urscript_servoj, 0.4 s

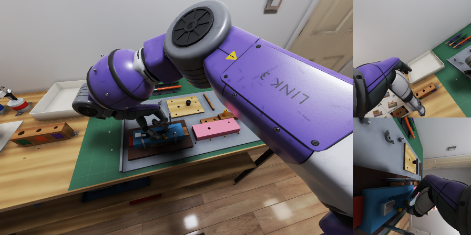R joints 130 -11 -124 72 103 -115 110, 433 -31 69, -56 -44 -70, 62 -79 0, 12, tips 15 29 124, 15 70 125, 6 44 74, -10 40 66. L joints 141 76 -74 106 87 -92 30, 477 353 328, 0 0 -100, -100 0 0, 96, tips 15 12 123, 21 -106 124, 4 -106 125, -13 -107 122. Torso joints 389. Base. Head -14 48. Camera 176 -19 427, 65 -16 -74, -24 -97 0
servoj([2.2635, -0.1918, -2.1573, 1.2595, 1.8053, -2.0156, 1.9252]) # right
rq_move(222) # right
set_thumb([0.015, 0.029, 0.124]) # right
set_index([0.015, 0.070, 0.125]) # right
set_middle([0.006, 0.044, 0.074]) # right
set_ring([-0.010, 0.040, 0.066]) # right
servoj([2.4695, 1.3201, -1.2997, 1.8585, 1.5147, -1.6066, 0.5298]) # left
rq_move(0) # left
set_thumb([0.015, 0.012, 0.123]) # left
set_index([0.021, -0.106, 0.124]) # left
set_middle([0.004, -0.106, 0.125]) # left
set_ring([-0.013, -0.107, 0.122]) # left
set_torso([0.389])
set_base([0.000, 0.000, 0.0000])
set_head([-0.2440, 0.8369])

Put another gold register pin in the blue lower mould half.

servoj([2.3354, -0.1983, -2.1743, 1.2805, 1.8654, -2.0084, 1.9067]) # right
rq_move(227) # right
set_index([0.015, 0.064, 0.126]) # right
set_ring([-0.010, 0.040, 0.065]) # right
set_base([0.000, 0.000, 0.0001])
